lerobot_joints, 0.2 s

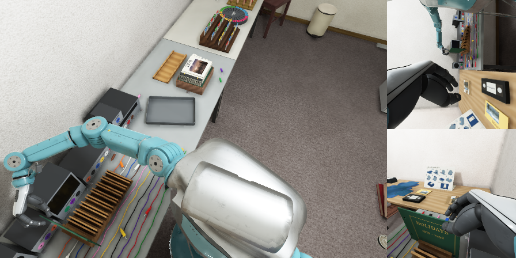R joints 42 74 -34 62 136 -77 -34, 453 -467 234, -15 67 -73, 94 33 10, 15, tips 15 31 124, 24 62 125, 7 62 126. L joints 27 61 -1 107 114 -73 -94, 468 293 301, 60 -33 -73, 25 94 -21, 15, tips 15 -32 125, 24 -62 125, 6 -62 126. Torso joints 326. Base. Camera 265 16 1110, -44 -34 -83, -67 74 5
{"right_j1.pos": 41.8, "right_j2.pos": 74.3, "right_j3.pos": -34.0, "right_j4.pos": 62.1, "right_j5.pos": 136.4, "right_j6.pos": -77.3, "right_j7.pos": -33.9, "right_grip.pos": 16, "right_thumb_x.pos": 15.3, "right_thumb_y.pos": 31.4, "right_thumb_z.pos": 124.4, "right_index_x.pos": 23.7, "right_index_y.pos": 61.6, "right_index_z.pos": 125.1, "right_middle_x.pos": 6.5, "right_middle_y.pos": 62.1, "right_middle_z.pos": 125.6, "left_j1.pos": 26.8, "left_j2.pos": 60.5, "left_j3.pos": -1.2, "left_j4.pos": 106.7, "left_j5.pos": 114.0, "left_j6.pos": -73.2, "left_j7.pos": -93.8, "left_grip.pos": 16, "left_thumb_x.pos": 15.1, "left_thumb_y.pos": -31.6, "left_thumb_z.pos": 124.6, "left_index_x.pos": 23.9, "left_index_y.pos": -61.7, "left_index_z.pos": 125.5, "left_middle_x.pos": 6.1, "left_middle_y.pos": -62.1, "left_middle_z.pos": 125.6, "t1.pos": 325.8, "forward.pos": 0.0, "left.pos": 0.0, "turn_left.pos": 0.0}

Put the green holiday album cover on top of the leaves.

{"right_j1.pos": 40.8, "right_j2.pos": 73.6, "right_j3.pos": -34.0, "right_j4.pos": 61.3, "right_j5.pos": 136.4, "right_j6.pos": -76.9, "right_j7.pos": -35.2, "right_grip.pos": 16, "right_thumb_x.pos": 15.4, "right_thumb_y.pos": 32.1, "right_thumb_z.pos": 123.8, "right_index_x.pos": 23.7, "right_index_y.pos": 61.8, "right_index_z.pos": 125.2, "right_middle_x.pos": 6.5, "right_middle_y.pos": 61.7, "right_middle_z.pos": 125.8, "left_j1.pos": 26.8, "left_j2.pos": 60.6, "left_j3.pos": -1.2, "left_j4.pos": 106.7, "left_j5.pos": 114.0, "left_j6.pos": -73.2, "left_j7.pos": -93.8, "left_grip.pos": 16, "left_thumb_x.pos": 14.8, "left_thumb_y.pos": -32.0, "left_thumb_z.pos": 125.1, "left_index_x.pos": 23.7, "left_index_y.pos": -61.8, "left_index_z.pos": 125.9, "left_middle_x.pos": 6.1, "left_middle_y.pos": -62.2, "left_middle_z.pos": 125.7, "t1.pos": 325.8, "forward.pos": -0.1, "left.pos": 0.0, "turn_left.pos": 0.0}
